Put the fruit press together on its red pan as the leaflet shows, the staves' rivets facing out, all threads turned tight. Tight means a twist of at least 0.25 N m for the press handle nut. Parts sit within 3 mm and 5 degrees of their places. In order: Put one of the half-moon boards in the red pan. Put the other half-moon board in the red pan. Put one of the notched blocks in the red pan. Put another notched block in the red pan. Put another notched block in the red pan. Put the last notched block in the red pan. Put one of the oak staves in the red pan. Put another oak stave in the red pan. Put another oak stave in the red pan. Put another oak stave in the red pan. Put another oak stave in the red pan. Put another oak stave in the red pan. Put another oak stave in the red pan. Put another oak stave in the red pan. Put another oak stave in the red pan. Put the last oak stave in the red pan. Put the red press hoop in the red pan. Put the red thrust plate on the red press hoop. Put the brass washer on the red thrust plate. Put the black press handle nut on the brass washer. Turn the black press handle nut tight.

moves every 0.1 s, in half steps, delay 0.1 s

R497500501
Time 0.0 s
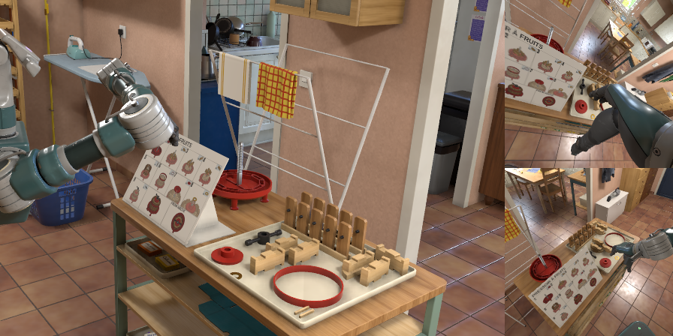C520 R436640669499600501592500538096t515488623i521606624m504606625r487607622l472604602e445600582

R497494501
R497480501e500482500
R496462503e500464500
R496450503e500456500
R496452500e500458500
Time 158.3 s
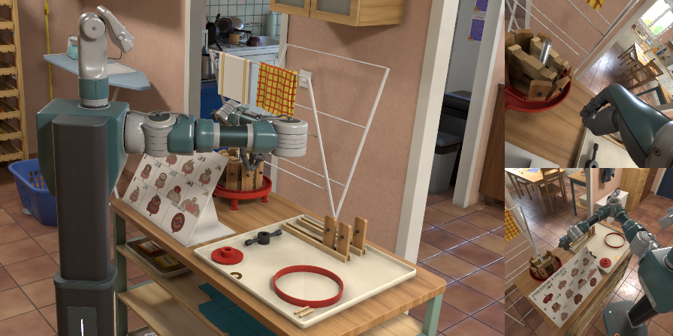C520 R503678737500600500578500562000t515541623i524549625m506550624r490542560l478540554e529625647

R392484579e462464631
R405486586500502500500e451466625
R429494584e449476604
R456502577
R485506559
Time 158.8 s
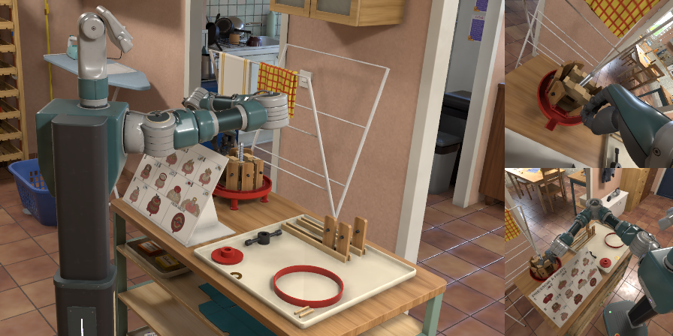C520 R480676759500600499579501561000t515541623i524550625m506551624r490542560l478540554e518616681

R502506538
R504504517
hold
R498498499
hold
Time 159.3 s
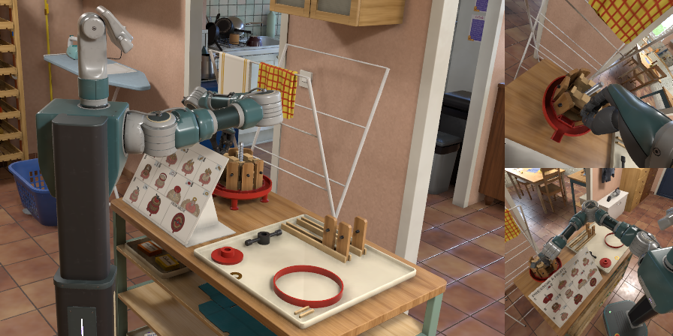C520 R479677766499600499579501561000t515541623i524550625m506551624r490542560l478540554e514616688

R502498496
R513498484t500495501i500505501m500505501r500499501l501500502
R531498472t500485501i501515501m501514501r500500502l500500502
R558496452t500479501i501522501m500518501r500500502
R578496437t500483500i500516500m500518500r500500502l500500502
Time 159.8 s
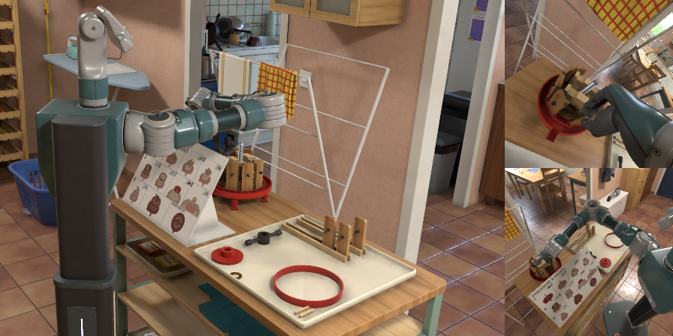C520 R484677763500600500579501561013t515532624i524559626m506560625r490541562l478540556e516617684

R594496424i499511499m500511500r500500502
R602496418500498500500r500500502l500500502
R606494415r500500502
R605494415500498500500
R605496415r500499501
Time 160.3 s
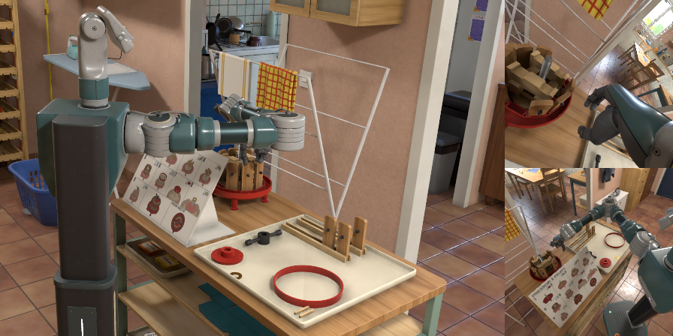C520 R511676742499600500578500562040t515519624i524574625m506575625r490541565l478540559e528623655

R605496415500498500500r500499501l501499501e499536374
R605496415e491540384
R606496415501498498500e483540394
R606496415501498498500e478532405
R606496415e476526417
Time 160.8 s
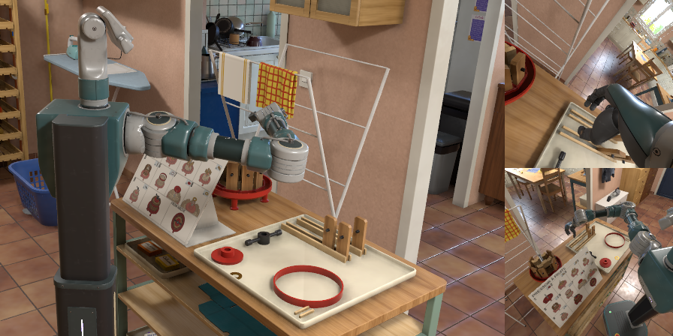C520 R540675720500600500577500563041t515519624i524574625m506575625r490540566l479539560e527632623

R607496416500498500500e476522432
R607496418e477520445
R607496418e479516455
R605498417501498498500e485508468
R605504417e489506478
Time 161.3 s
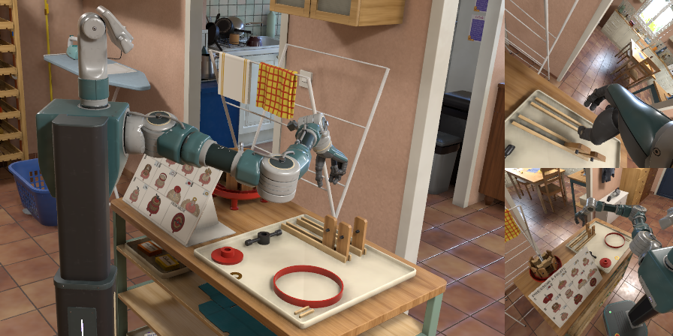C520 R569674698499600501576500564041t515519624i524574625m506575625r490540566l479539560e521638606

R599512421e494506489
R581528438e495510496
R559540455e500510504
R532542474e500510504
R510534491
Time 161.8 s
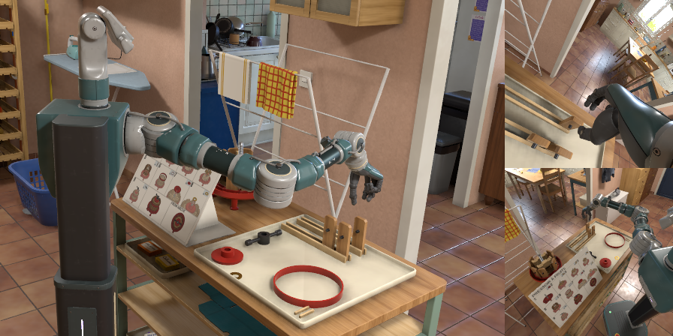C520 R591681682500600501576500565041t515519624i524574625m506575625r490540566l479539560e519640602

R498520499
hold
hold
R497498501
R497500501500498500500t500503500i500498500m500498500
R497504501t500505500i500496500m500495500
